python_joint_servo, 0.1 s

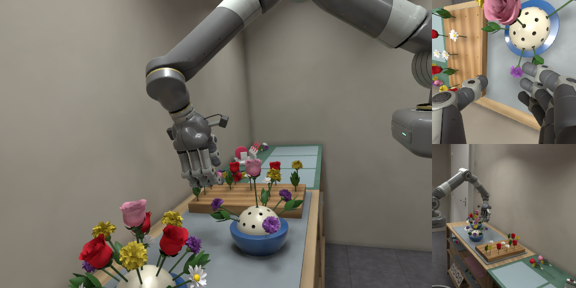R joints -12 48 13 81 -58 88 -79, 624 98 226, -15 -45 -88, -3 89 -45, 57, tips 0 -41 176, 30 39 178, 0 39 178, -30 39 178. Torso joints 864. Base. Camera 321 837 426, 35 -92 -16, -94 -34 -9
arm.servo_j([-0.209, 0.837, 0.219, 1.414, -1.006, 1.542, -1.376])
arm.gripper.move(0.057)
arm.move_thumb(0.000, -0.041, 0.176)
arm.move_index(0.030, 0.039, 0.178)
arm.move_middle(0.000, 0.039, 0.178)
arm.move_ring(-0.030, 0.039, 0.178)
torso.move(0.864)
base.move(0.000, 0.000, 0.000)

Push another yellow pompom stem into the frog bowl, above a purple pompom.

arm.servo_j([-0.074, 0.679, 0.246, 1.654, -0.944, 1.303, -1.308])
arm.gripper.move(0.058)
arm.move_thumb(0.000, -0.042, 0.176)
arm.move_ring(-0.030, 0.040, 0.178)
